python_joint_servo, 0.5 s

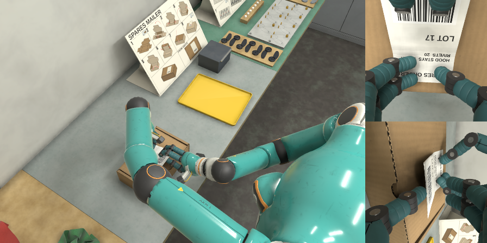R joints 41 9 -49 112 -23 -89 55, 494 27 898, 87 5 -50, 50 2 87, 23, tips 0 -8 146, 12 32 147, -12 32 147. L joints 102 25 -93 52 106 -75 -42, 587 36 888, 0 -3 -100, -5 100 -3, 20, tips 0 18 143, 12 -19 146, -12 -17 145. Torso joints 470. Base. Camera 96 469 1881, 37 -49 -79, -80 -60 -1
right.servo_j([0.707, 0.149, -0.860, 1.954, -0.408, -1.552, 0.964])
right.gripper.move(0.023)
right.move_thumb(0.000, -0.008, 0.146)
right.move_index(0.012, 0.032, 0.147)
right.move_middle(-0.012, 0.032, 0.147)
left.servo_j([1.783, 0.439, -1.630, 0.910, 1.842, -1.301, -0.725])
left.gripper.move(0.020)
left.move_thumb(0.000, 0.018, 0.143)
left.move_index(0.012, -0.019, 0.146)
left.move_middle(-0.012, -0.017, 0.145)
torso.move(0.470)
base.move(0.000, 0.000, 0.000)

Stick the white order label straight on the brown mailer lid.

right.servo_j([0.701, 0.148, -0.866, 1.974, -0.413, -1.565, 0.960])
right.gripper.move(0.020)
right.move_thumb(0.000, -0.006, 0.144)
right.move_index(0.012, 0.033, 0.147)
left.servo_j([1.766, 0.431, -1.628, 0.894, 1.845, -1.287, -0.744])
left.gripper.move(0.026)
left.move_thumb(0.000, 0.022, 0.146)
left.move_index(0.012, -0.021, 0.146)
left.move_middle(-0.012, -0.022, 0.147)
torso.move(0.469)
